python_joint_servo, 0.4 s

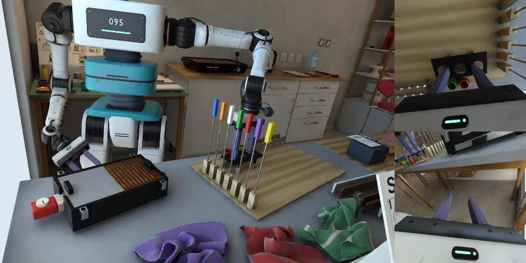R joints -27 12 -11 95 -93 46 -74, 298 -33 676, 42 82 -39, 71 -56 -43, 50. L joints 77 97 -103 113 -99 66 53, 301 488 816, 1 0 -100, 57 -82 0, 66. Torso joints 374. Base. Camera 1137 244 1241, -92 8 -38, 4 99 11
right.servo_j([-0.468, 0.212, -0.195, 1.650, -1.628, 0.795, -1.295])
right.gripper.move(0.050)
left.servo_j([1.348, 1.690, -1.789, 1.967, -1.728, 1.149, 0.920])
left.gripper.move(0.066)
torso.move(0.374)
base.move(0.000, 0.000, 0.000)

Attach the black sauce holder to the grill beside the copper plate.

right.servo_j([-0.467, 0.212, -0.195, 1.648, -1.627, 0.796, -1.297])
left.servo_j([1.538, 1.838, -1.665, 2.045, -1.583, 1.373, 0.659])
left.gripper.move(0.056)
